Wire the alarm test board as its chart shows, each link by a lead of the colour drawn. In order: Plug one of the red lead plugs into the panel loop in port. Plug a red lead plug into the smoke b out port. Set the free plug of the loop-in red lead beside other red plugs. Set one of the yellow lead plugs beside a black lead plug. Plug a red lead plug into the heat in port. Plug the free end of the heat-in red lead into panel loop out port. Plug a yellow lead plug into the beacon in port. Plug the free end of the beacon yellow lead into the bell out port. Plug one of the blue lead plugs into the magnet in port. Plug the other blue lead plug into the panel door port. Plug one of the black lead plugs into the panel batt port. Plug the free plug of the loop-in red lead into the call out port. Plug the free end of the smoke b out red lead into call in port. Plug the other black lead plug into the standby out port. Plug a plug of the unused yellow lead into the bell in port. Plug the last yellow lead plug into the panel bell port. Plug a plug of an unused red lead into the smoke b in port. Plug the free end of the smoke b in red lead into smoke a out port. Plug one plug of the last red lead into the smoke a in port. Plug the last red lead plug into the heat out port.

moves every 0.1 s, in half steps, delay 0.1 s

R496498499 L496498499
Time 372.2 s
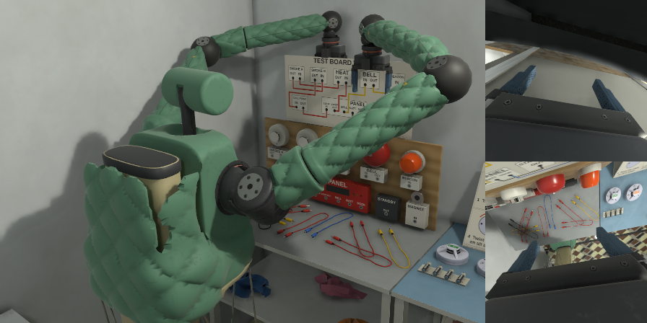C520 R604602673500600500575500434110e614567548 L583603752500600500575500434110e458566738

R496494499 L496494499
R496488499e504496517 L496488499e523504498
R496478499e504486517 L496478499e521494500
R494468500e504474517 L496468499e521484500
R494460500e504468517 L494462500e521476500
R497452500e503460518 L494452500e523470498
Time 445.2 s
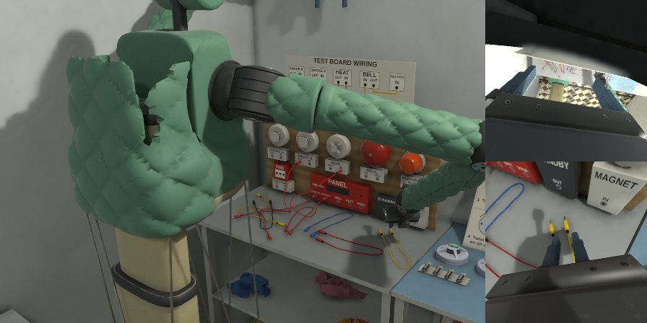C520 R624719652503574567600500496024e627599515 L583534752500600500575500434110e457497738

hold
hold
R493498502
hold
hold
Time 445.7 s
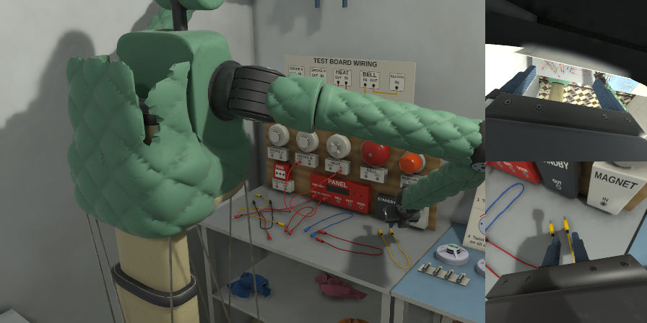C520 R624720652503574567600500496024e627599516 L584534752499600500575500434110e457497738

R497496500
hold
hold
R497512513500498500500
R500530528500496500500
R499544541
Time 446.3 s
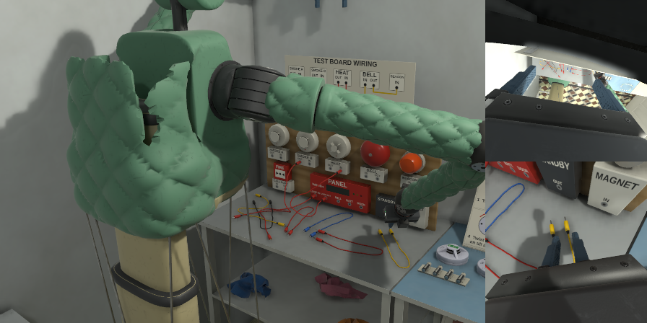C520 R624720653502574567600500496024e627600517 L583534752500600500575500434110e457497738

R501546543500498500500
R500540537500498500500
R499528526
R497514513
R495504506
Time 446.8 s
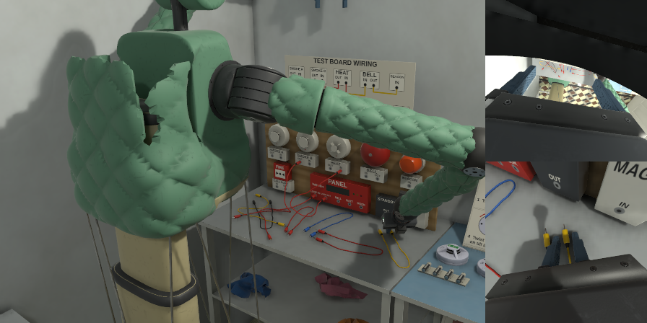C520 R625731663501574567600500499024e628608529 L584534752499600500575500434110e457497738

R496500502
hold
hold
R497498500500500500476
hold
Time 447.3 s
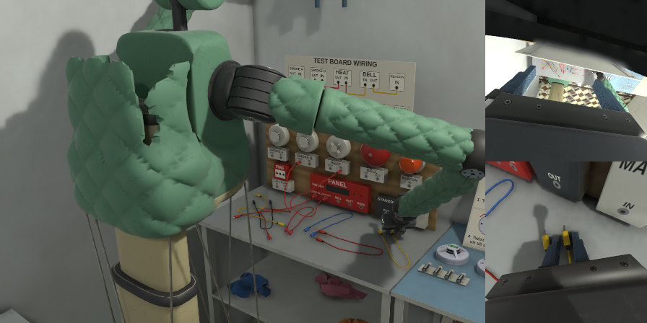C520 R625732663501574567600500499024e628609530 L583534752500600500575500434110e457497738

hold
hold
hold
hold
hold
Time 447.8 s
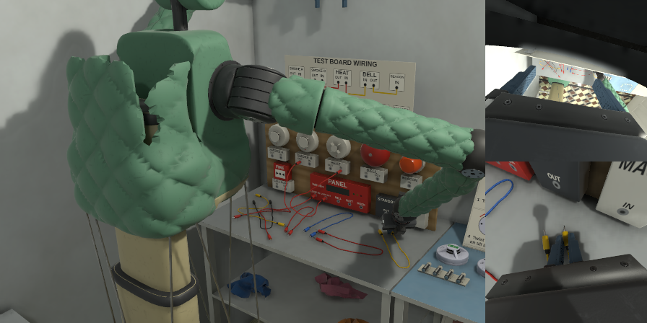C520 R625732663501574567600500499011e628609530 L583534752499600500575500434110e457497738

hold
R496472502500502500500e509480518
R497444500500508500500e509470502
R500412497501526498500e497484466
R502394491504546498500e484510442
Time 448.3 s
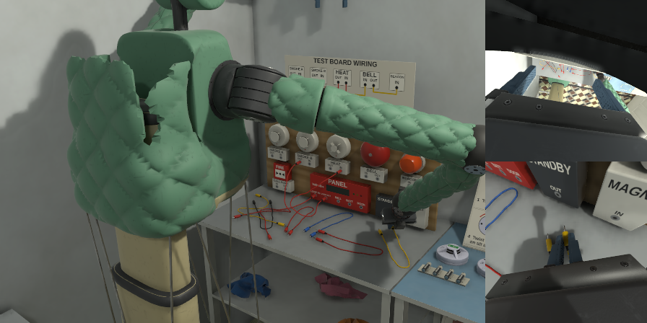C520 R625725664503574567600500495011e629606528 L584534752499600500575500434110e457497738

R508378484507564498500e477518434
R514372478508572496500e481514451
R524382487507566495500e493506484
R533396501504558495500e504502514
R534434521503538497500
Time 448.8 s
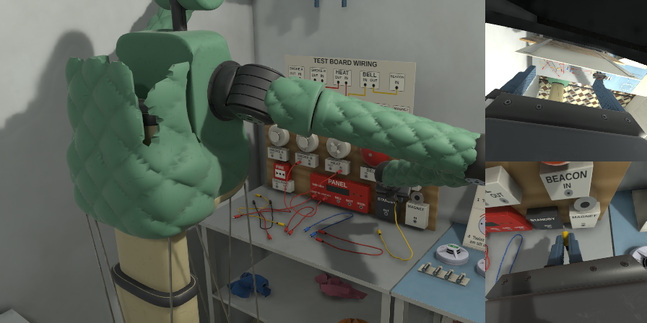C520 R630694660543570557580500440011e625606514 L583534751500600500575500434110e457498738

R531470531
R523494525
R511496512
hold
R496494499
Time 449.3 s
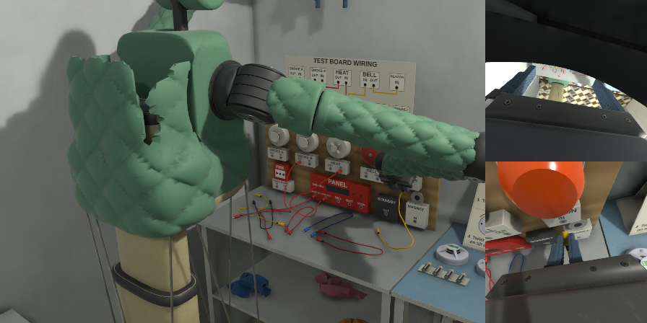C520 R636690665547570554575500434011e626607517 L584534752499600500575500434110e457497738

hold
hold
hold
hold
hold
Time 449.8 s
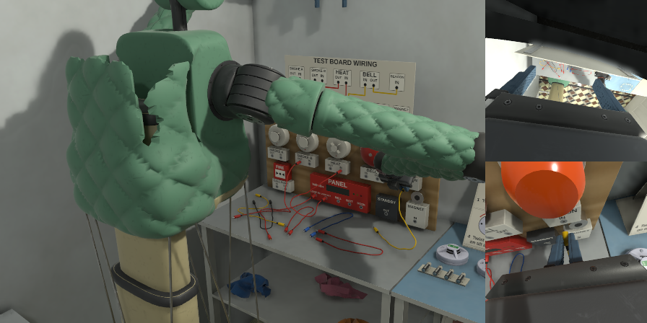C520 R635690665547570554575500434011e626607518 L583534752499600500575500434110e457498738

hold
hold
R499496502496502505500
R502498504491504508500
R502498507
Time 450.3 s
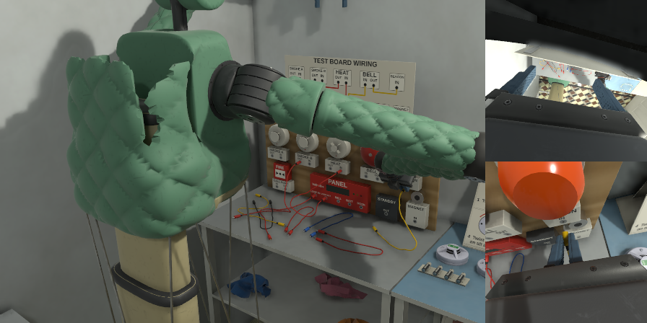C520 R636690665546571552575500434011e626607518 L583534751500600500575500434110e457497738

R503498505
R506496508
R509496511
R510496513
R513496516500500500500
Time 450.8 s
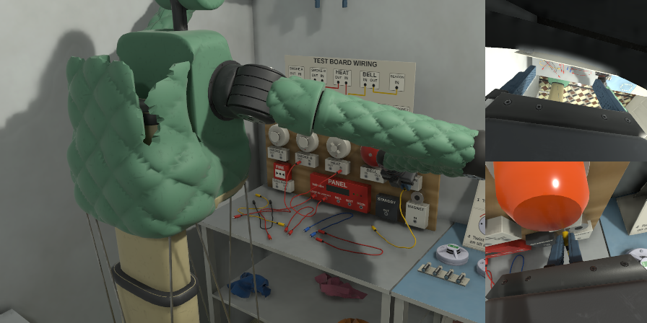C520 R638690667545574550574500433011e627607521 L584534752499600500575500434110e457497738

R516496518
R516496518
R516496518
R509496511
R506496508
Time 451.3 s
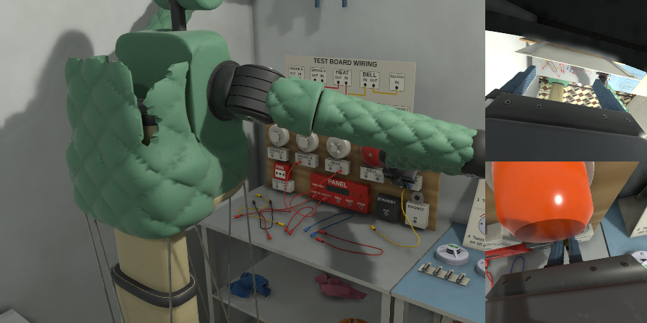C520 R639690669544575549574500433011e627607524 L583534751500600500575500434110e458498738

R505496504e503502513
hold
R502496504
hold
R503496505
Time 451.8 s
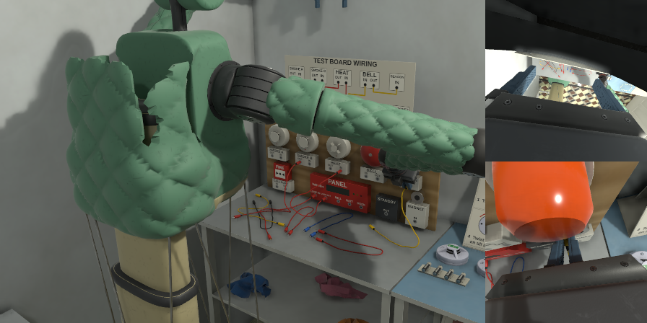C520 R639690669545574550574500433011e628606524 L584534752499600500575500434110e457498738

hold
hold
hold
R497496500
R495496496
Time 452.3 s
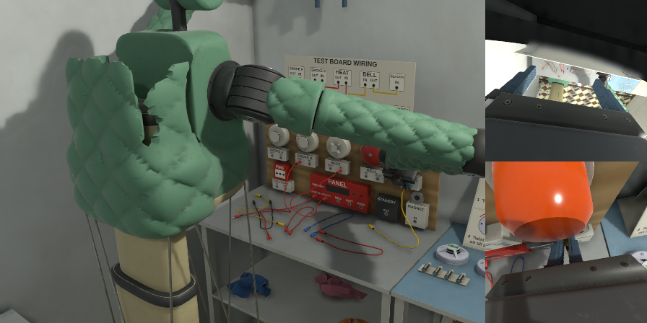C520 R639690669545574550574500433011e627606524 L583534752500600500575500434110e457498738

R494496495
hold
hold
hold
hold
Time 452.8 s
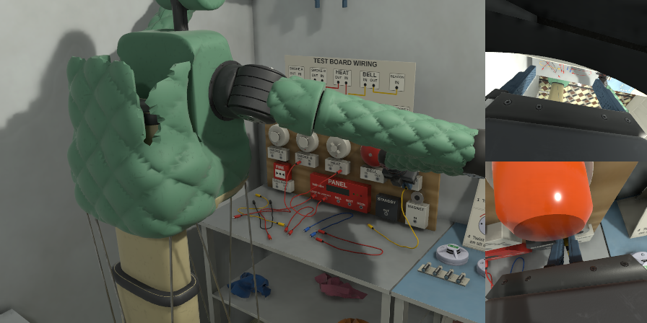C520 R639690669545573551574500433011e627607523 L583534752499600500575500434110e457497738

hold
hold
hold
hold
hold
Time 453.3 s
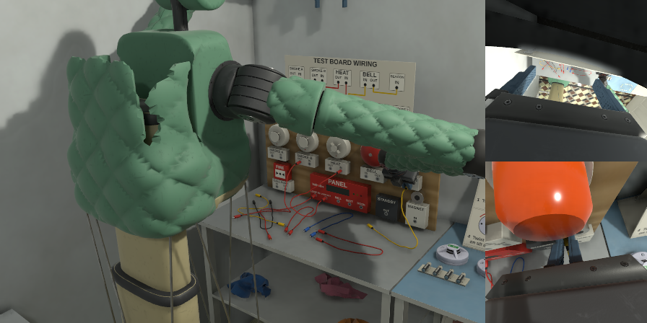C520 R639690669545573551575500433011e627607523 L584534752499600500575500434110e457497738

hold
R494496495500500500514
hold
hold
hold
R491490495
